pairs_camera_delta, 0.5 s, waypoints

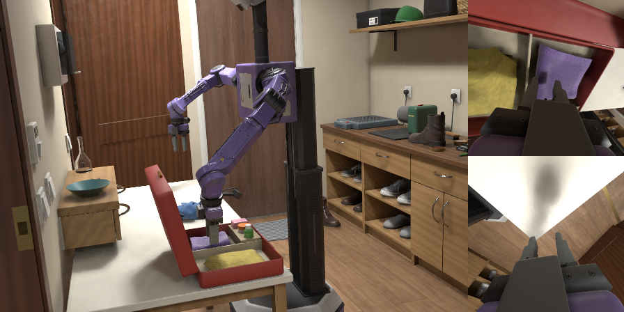R -269 -38 2491, 7 98 20, -96 1 28, 38. L -68 255 1579, 1 91 42, -27 -41 87, 32. Base. Camera 619, -7 -98 -20

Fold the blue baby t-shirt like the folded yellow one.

R: position x=+0 y=+0 z=+0 | L: position x=-2 y=-59 z=+5 rotation rx=-9.3 ry=+1.1 rz=-2.2 grip=+4 | base forward=+0 left=+0 turn_left=+0.0
